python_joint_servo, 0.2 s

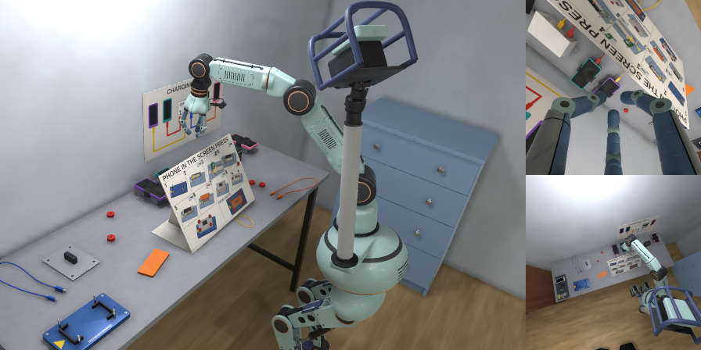R joints -22 29 51 -5 87 -83, 551 209 338, 8 0 -100, -26 96 -2, 24, tips 0 -20 147, 17 10 147, -17 10 147. Torso joints 229. Base. Camera -422 1348 1072, 43 -74 -51, -82 -56 11
arm.servo_j([-0.391, 0.499, 0.898, -0.091, 1.515, -1.451])
arm.gripper.move(0.024)
arm.move_thumb(0.000, -0.020, 0.147)
arm.move_index(0.017, 0.010, 0.147)
arm.move_middle(-0.017, 0.010, 0.147)
torso.move(0.229)
base.move(0.000, 0.000, 0.000)

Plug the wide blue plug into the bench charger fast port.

arm.servo_j([-0.392, 0.500, 0.896, -0.092, 1.516, -1.450])
base.move(0.000, 0.010, 0.000)
